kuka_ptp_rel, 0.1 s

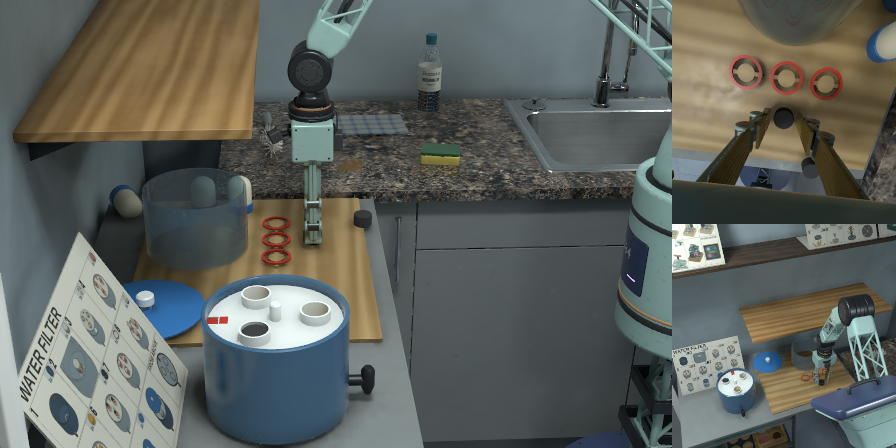R joints 6 45 106 0 29 -6, 785 -75 36, 0 0 -100, 0 -100 0, 54. Torso joints 216. Camera 837 1749 946, -5 -89 -45, -100 5 0

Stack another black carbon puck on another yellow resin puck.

GRIP(22.7)
